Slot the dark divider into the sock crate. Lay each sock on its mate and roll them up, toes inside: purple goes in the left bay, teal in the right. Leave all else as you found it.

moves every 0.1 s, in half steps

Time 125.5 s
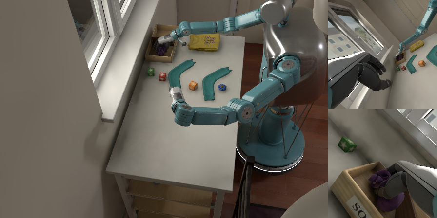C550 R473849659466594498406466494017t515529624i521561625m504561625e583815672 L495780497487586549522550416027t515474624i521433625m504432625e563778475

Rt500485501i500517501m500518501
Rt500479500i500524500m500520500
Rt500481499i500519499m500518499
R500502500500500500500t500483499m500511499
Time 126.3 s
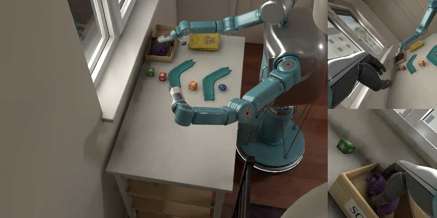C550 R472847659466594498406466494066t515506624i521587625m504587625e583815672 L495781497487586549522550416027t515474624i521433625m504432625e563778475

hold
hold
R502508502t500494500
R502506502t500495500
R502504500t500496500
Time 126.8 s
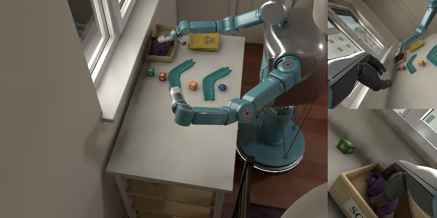C550 R473847659466594498406466494068t515503624i521587625m504587625e583815672 L496781497487586549522550416027t515474624i521433625m504432625e563778475

R502504500
R502502500t500498500
R502498502
R500492502t500499500
R500476500t500502500
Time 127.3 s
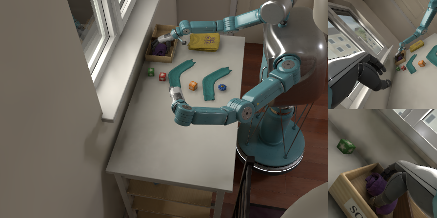C550 R473846659466594498406466494071t515501624i521587625m504587625e583815673 L495781497487586549522550416027t515474624i521433625m504432625e563778475

R502460500t500504500
R508438501t500504500
R514424501t500503500
R518428500
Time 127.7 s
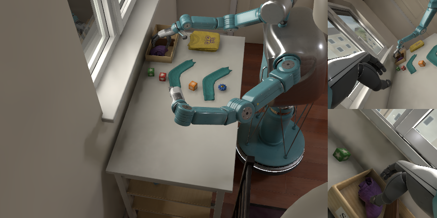C550 R474834659466594498406466494067t515505624i521587625m504587625e583812676 L495780497487586549522550416027t515474624i521433625m504432625e563778475

R516444503
R508468501
hold
hold
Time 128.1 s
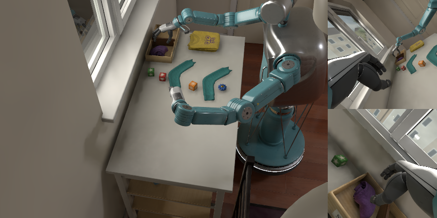C550 R477826659466594498406466494066t515506624i521587625m504587625e583811678 L495781497487586549522550416027t515474624i521433625m504432625e563778475

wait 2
L500498500
R500490500e502490500 L502490500e498492504
R500474500e503478494 L502476500e499476510
R502458500500500502500e503464488 L504462500500500502500e499456514
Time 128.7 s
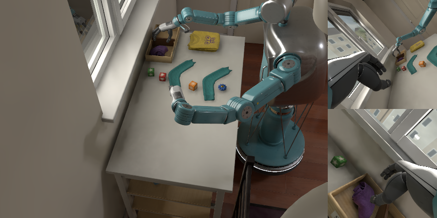C550 R476824659466594498406466494066t515506624i521587625m504587625e583808677 L496778497487586549522550417027t515474624i521433625m504432625e563776476

R502450498e505456486 L502450500e500438518
R500446500e503450486 L500444500e500428518
R500452500e503452486 L500452500e501430516
R500460500e505454488 L500460500e505432514
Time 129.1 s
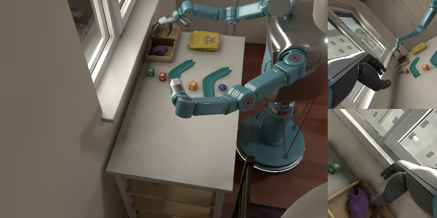C550 R477812659465594498406465493066t515506624i521587625m504587625e583798674 L496767496487586549522551417027t515474624i521433625m504432625e563762480

R500462500e505454488 L500462500e505430512
R500462500e503452488 L498460500e505422514
R500460500e503452488 L500458500e507412513
R500460500e503452488 L504452500e511414509
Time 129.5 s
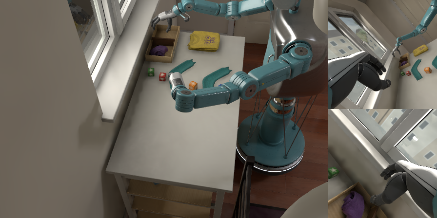C550 R477805659465594498406465494066t515506624i521587625m504587625e584788672 L496759497487586549522551417027t515474624i521433625m504432625e564745482

R500462500e503452488 L508448499498500502500e512428505
R500462500e503452488 L510444499500500504500e512440503
R498466500e503454486 L510448499500500504500e512448501
R498480500500500498500e503462484 L508464499e510458501
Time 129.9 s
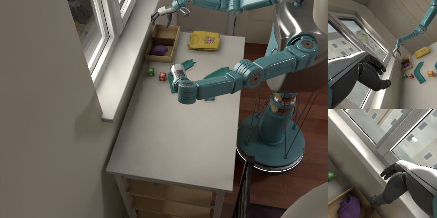C550 R477796659465594498406465493066t515506624i521587625m504587625e585778669 L498746496485586549520551417027t515474624i521433625m504432625e567731483

Re501480490 L502486500
hold
hold
hold
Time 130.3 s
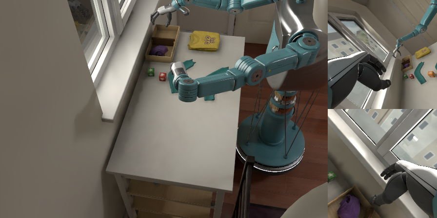C550 R476796659466594498406466494066t515506624i521587625m504587625e585775668 L498745496485586549521551417027t515474624i521433625m504432625e568728483

hold
R510506495500502500500t500504500i500496500m500497500 L501506506500498500500
R515514489500504498500t500510500i500491500m500492500 L499516516498494498500
R524524482500508496500t500513500i500487500m500488500 L502530526498492496500
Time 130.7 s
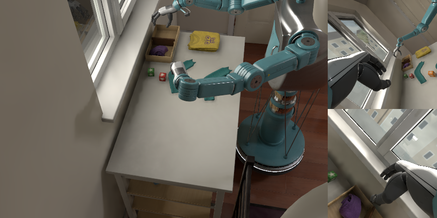C550 R478797658467594498406467495059t515509624i521583625m504584625e586777668 L498747498484586548522550416027t515474624i521433625m504432625e568738482

R540534472500512496500t500512500i500487500m500488500 L502542542498488496500
R553548465497516494500t500510500i500489500m500488500 L503556556496484496500e517612509
R560556458497518492500t500509500i500496500m500495500 L504568568495480494500
R566562454499520490500t500502500i500497500m500495500 L505574574495478494500
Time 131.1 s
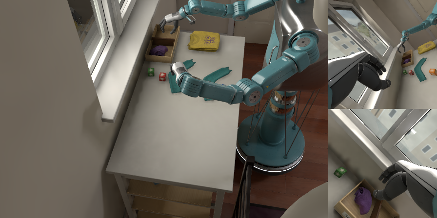C550 R489806651470596500405470506031t515523624i521569625m504570625e594788666 L498758509482589543534546418027t515474624i521433625m504432625e571761483

R572566451499522490500t500502500 L505578576493476495500
R572566449499522490500t500501500m500499500 L505578578493476493500
R572566451499522490500t500511498i499493499m501497499 L503578578493478493500
R572564451499522490500t500501500i499500500m500499500 L503578578493478493500
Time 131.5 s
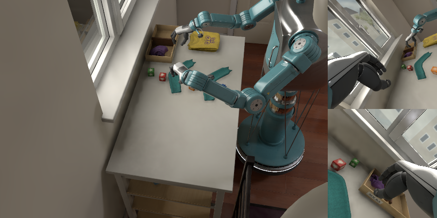C550 R504820641477597504405477521025t516527624i521566625m504567625e604799659 L499775525480592535550540423027t515474624i521433625m504432625e578778487

R570564451497520490500t500508498i500495499m500497499e538530480 L503578578493476495500
R564560454499518490500t500496501i500503501m500501501e531520489 L503578576493476495500
R551548465499516492500e522512494 L503578576493476493500
R534532475499510494500e512506499 L503580576493476493500
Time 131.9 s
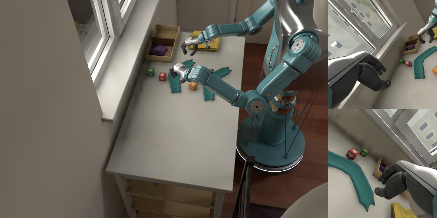C550 R517832632484599506407483533021t515529624i521565625m504566625e612804655 L500790539480594527563534431027t515474624i521433625m504432625e583789495

R517516488500506496500m500501500e502500504 L503580578493478493500
R506506497 L503578578491478495500
L501578576491476495500
L503580576493476493500e513524557
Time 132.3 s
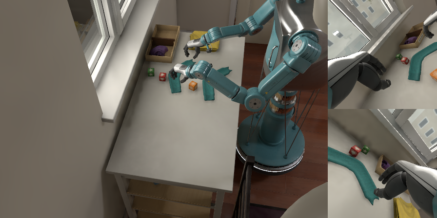C550 R520835630486599506409485537026t515526624i521567626m504567625e612805656 L500809557481597518578526442027t515474624i521433625m504432625e587797507

R500500500 L503580578493476493500e504510542
L503578576491476493500e493498531
L501574572491478495500e485490530
L502570568493480495500e486492539
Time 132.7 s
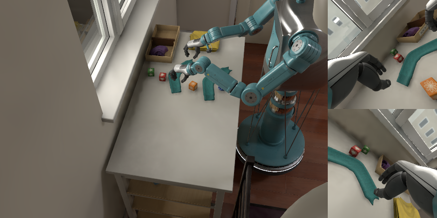C550 R521835630486599506408485537026t515526624i521567626m504568625e612805655 L501824571484598510587519454027t515474624i521433625m504432625e586797515

L501552550496484496500e494496543
L501532532498490498500
L501516516500494498500
hold
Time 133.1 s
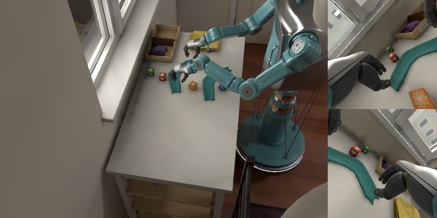C550 R521835630486599506408485537026t515526624i521567626m504568625e612805656 L501834581486599506592515463027t515474624i521433625m504432625e585797522

L500500500500500500500
hold
hold
hold
R500516500 L500516500
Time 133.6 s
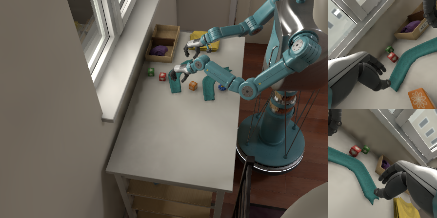C550 R521835630486599506408485537026t515526624i521567626m504568625e612805656 L501835581486599506592515463027t515474624i521433625m504432625e585797522

R500534500 L500534500
R502550500 L500550500
R500556500 L498556502
R500554500 L500554502
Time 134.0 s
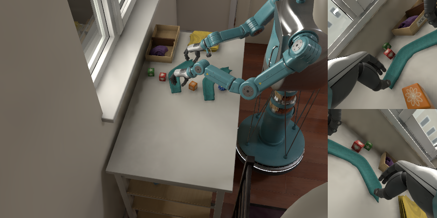C550 R521844630486599506408485537026t515526624i521567626m504568625e614806654 L501844581486599505592515463027t515474624i521433625m504432625e586797524

R500544500 L500544500
R502530500 L500532498
R500520500 L500520500
R500510500 L500510502
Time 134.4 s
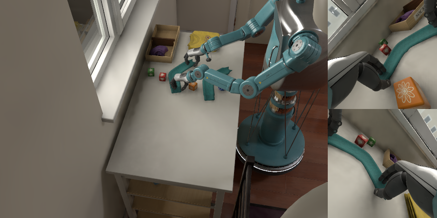C550 R521851630486599506408485537026t515526624i521567626m504568625e615806653 L501851581486599505592515463027t515474624i521433625m504432625e587798526

hold
hold
R498506502t500502500i500496500m500497500 Lt500498500i500502500m500503500
Rt500504500i500494500m500495500 L498502500t500496500i500505500m500505500
R496506504i500494500m500495500 L496502500
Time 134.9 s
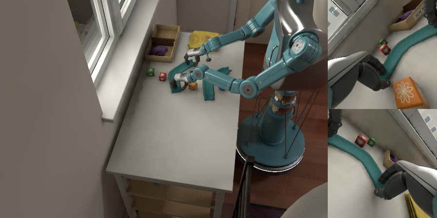C550 R521851630486599506408485537022t515527624i521564626m504565626e615806653 L501851581486599505592515463023t515473624i521435625m504435625e587798526

R494506505t500504500i500494500m500494500 L492502503t500497500i500505500m500505500
R492506505t500504501i500494500m500494500 L492502503t500497500i500505500m500505500
R492504505i500494500m500494500 L494502503i500505500m500505500
R494506505t500504500i500493500m500494500 L494502503t500497500i500505500m500505500
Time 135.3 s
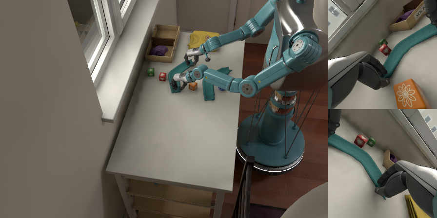C550 R519851631486599506408485537011t515532625i521557626m504558626e614806653 L500851582486599506592515463013t515469624i521441625m504441625e586797527

R494506505t500507500i500493500m500494500 L492502503t500497500i500505500m500505500
R494506505i500493499m500494500 L492502503t500496500i500505500m500505500
R494506505t500506500i500493498m500494500 L494502503i500506500m500505500
Rt500506499m500494499 Lt500496501i500506500m500505500
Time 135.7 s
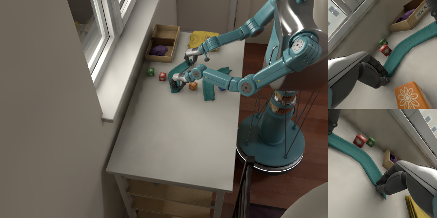C550 R518851631486599506408485537000t515537625i521550625m504551626e613806653 L498852582486599505592515463004t515466624i521447626m504447626e585796528

R496504504t500508499 L496500502t500496501i500506499m500506500
R494500505 L494496503t500495500i500505498
R492494505t501508498i500495499m500498499 L490490503t500492499
R483474508t501513495i499492497m500496498 L481472508t500494499i500501500
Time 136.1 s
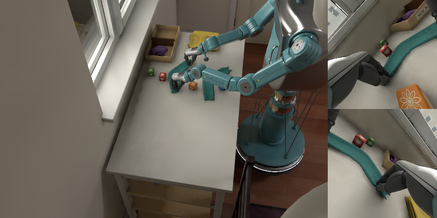C550 R517851632486599506408485537000t515538626i521550625m504548626e612805653 L498851583486599505592515463000t515465625i521451625m503451626e584795529

R471452513t502517494i499489496m501494497 L473452513t501490497i499505498m501504498
R471434513 L471436513500502500500t501486495i499509497m501506497
R477422512500502502500e471480515 L475424510500502502500t501483494i498511496m501507497
R487408507i497491496 L485408507502502502500m501507497
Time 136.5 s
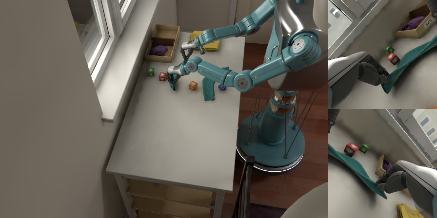C550 R512840634486599506409485537000t515541625i523547625m505548626e607802655 L492840585486599506591515462000t515463625i522450626m504452626e579790530

R498402504502502502500 L494400505502502502500
R514408497502504504500 L508408501500504504500i499511496
R529424491502504504500 L522424496500504504500e497502468
R556456481502504504500 L549458484502504504500e509516441
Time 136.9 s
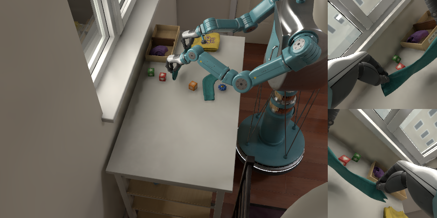C550 R514819634483598507410481539000t515541625i521548625m505548626e604800656 L493819586483598507590518460000t515464625i520450625m505453626e577789526

R582488472502506504500 L572486475505506506500e525528421
R597504467503508506500 L588506472505506506500e543538422
R603510464505508506500 L592510472503506506500
R603512464505506506500e564528496 L592512472503508506500
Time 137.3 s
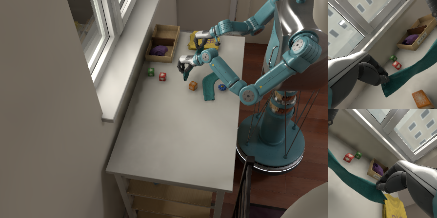C550 R533818628479597510413477543000t515541625i521548625m505548626e616806656 L510817580479597510587524457000t515464625i520450625m505453626e585796510

R597510467503506506500e560524497 L588512472502508504500
R578508473502506504500e548516494 L570510476502506504500
R553508481502504502500e533510493 L547506484
R527506489 L524504494
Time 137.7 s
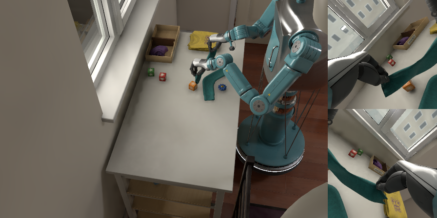C550 R550819622476596513415473546000t515541625i521548625m505548626e626810655 L525819575476596513584528454000t515464625i520450625m505453626e596801500

hold
hold
hold
hold
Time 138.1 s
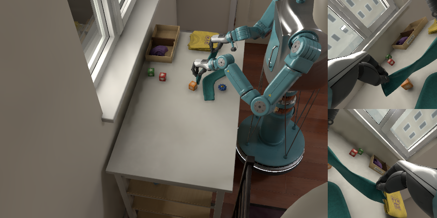C550 R551819622476596513415473546000t515541625i521548625m505548626e627810655 L526819575476596513585527454000t515464625i520450625m505453626e596801500

L500500500
hold
hold
hold
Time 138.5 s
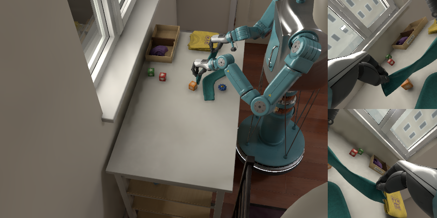C550 R551819622476596513415473546000t515541625i521548625m505548626e627810655 L526819575476596513585527454000t515464625i520450625m505453626e596801500

hold
hold
hold
R502518500 L500520498
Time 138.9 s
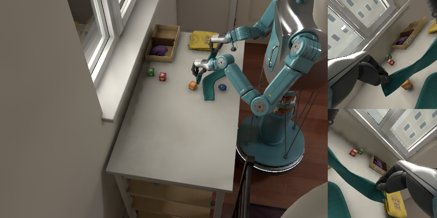C550 R551819622476596513415473546000t515541625i521548625m505548626e627810655 L526819575476596513585527454000t515464625i520450625m505453626e596801500

R504538498 L504540498
R511554493 L512552495
R519558490 L521556490
R529554485498500496500 L529556483498500496500
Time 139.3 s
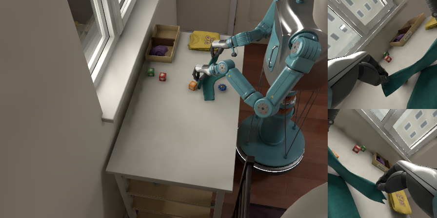C550 R553830620476596513415473546000t515541625i521548625m505548626e633811655 L528829574476596513585527454000t515464625i520450625m505453626e602804499

R536550481493500491500e524504498 L534552479495500488500
R538546478491500485500 L538548478493500485500
R538546480490500481500 L538546478490500483500
R538546478490500481500 L538544478488500481500
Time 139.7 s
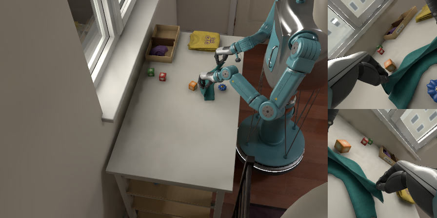C550 R561840616486599507413484547000t515541625i521548625m505548626e638812654 L536840570486599508587516453000t515464625i520450625m505453626e606805495

R536546479490500481500 L536544479488500481500
R531538483491500485500 L531538483490500483500
R523528488493500489500 L523530488493500487500
R511514493495500492500 L513516493
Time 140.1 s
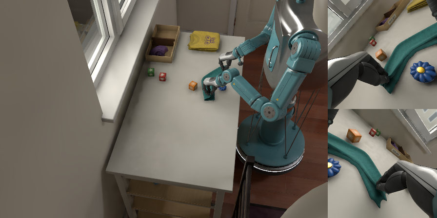C550 R569848612497600501412497548000t515541625i521548625m505548626e642813652 L543848566498600501588502452000t515464625i520450625m505453626e608805494

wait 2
R500500500
Li500510496m500505497
R502500500t501507497i500497499m499500499 L502498500t501489496i501504498m499499498
R506498497t501495499i500512502m499511500 L504498498t500501498i501491501m499488499
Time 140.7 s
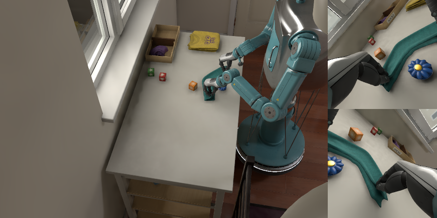C550 R569849612499600500412499548000t515541625i521549625m504548626e642813652 L544848565499600500588502452000t515464625i521451625m504452626e608805494

R508498495t500486500i501517502m500518500 L506498495t500509499i500483500m500482500
R510496495t501484500i500516501m500518500 L510498495t500511499i500480500m500483500
R512492495t500489500i500513499m500510499 L511492493t500509500
R513484493i499505498m500504500 L513484493i500494499m500496500
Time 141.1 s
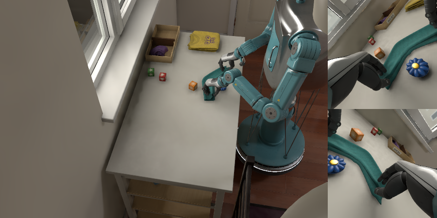C550 R571848611499600500412499548021t515528624i522564627m504566625e643813651 L546848564499600500588501452022t515472624i521435625m504435625e610805493

R513466491t500499500 L513466493i500499500
R513448491e491500493 L515450493e492488483
R510440495e483500491 L510440495
R504444498 L504442498
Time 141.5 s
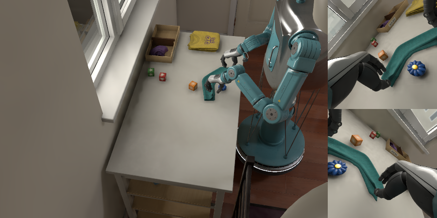C550 R574838609499600500412499548026t515526624i521567625m504568626e642813650 L549838563498600501588502452027t515474624i521432625m504433625e609803490

R500466500 L500464500
hold
R500498500 Lt500499500
L500500500
R498498500 Lt500503500i500497500m500496500
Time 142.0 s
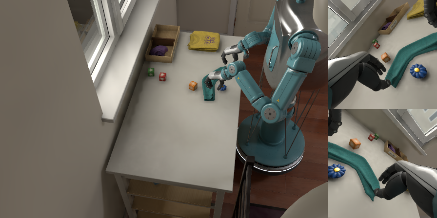C550 R574834609499600500412499548026t515526624i521567625m504568626e641813648 L549833563499600500588501452026t515474624i521432625m504433625e607803490

R495494507500496502500 L503498506500506500500t500509500i500491500m500491500
R489488513500488502500 L505496512500512500500t500514500i500486500m500486500
R478478526500478504500 L510492521500522500500t500515500i500486500m500486500
R471468535500470504500 L515488529500530500500
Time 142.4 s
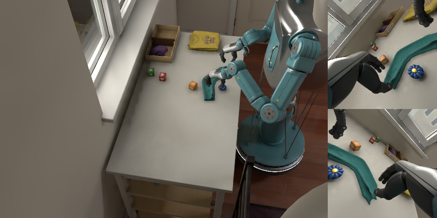C550 R571831612497600500408497540026t515526624i521567625m504568626e639813653 L550832565499600501583502444052t515486624i521419625m504419625e605802490

R466462541501464506500 L517484533498536500500
R462460544501462506500 L517484535498538500500
R456460542499462506500e473470575 L519486536500540500500
R451460541499462506500e469464573 L519486536500538498500
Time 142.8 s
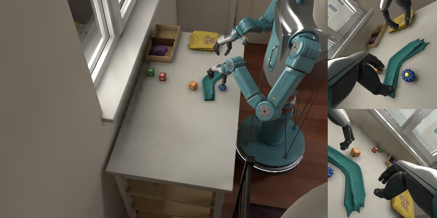C550 R563823621493600499401493514026t515526624i521567625m504568626e634808667 L554829572498600500565501424062t515492624i521415625m504415625e600800490

R456460544499462506500 L519484536498538498500
R464460547501462506500 L517484537498538500500
R472460547501462506500 L519484534500538500500
R476460544499462506500 L519484534500538500500
